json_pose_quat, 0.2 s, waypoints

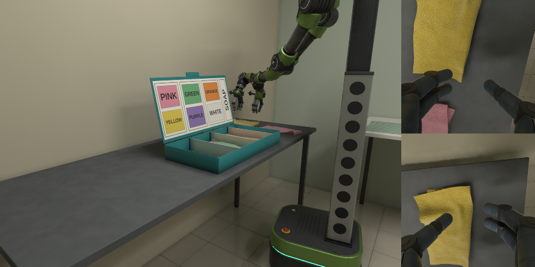R 653 -347 102, 6 3 -100, -19 -98 -4, 44, tips 0 -31 146, 12 30 146, -12 30 146. L 481 -307 103, 11 0 -99, -18 -98 -2, 44, tips 0 31 146, 12 -30 147, -12 -30 147. Base. Camera -73 1602 399, 46 -86 -23, -88 -47 0
{"right": {"position": [0.653, -0.347, 0.102], "rotation": [0.016, -0.995, 0.094, -0.028], "gripper": 0.044, "thumb": [0.000, -0.031, 0.146], "index": [0.012, 0.030, 0.146], "middle": [-0.012, 0.030, 0.146]}, "left": {"position": [0.481, -0.307, 0.103], "rotation": [0.005, -0.994, 0.091, -0.053], "gripper": 0.044, "thumb": [0.000, 0.031, 0.146], "index": [0.012, -0.030, 0.147], "middle": [-0.012, -0.030, 0.147]}, "base": [0.000, 0.000, 0.000]}

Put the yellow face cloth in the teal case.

{"right": {"position": [0.653, -0.347, 0.076], "thumb": [0.000, -0.031, 0.145], "index": [0.012, 0.030, 0.147]}, "left": {"position": [0.481, -0.307, 0.077]}}
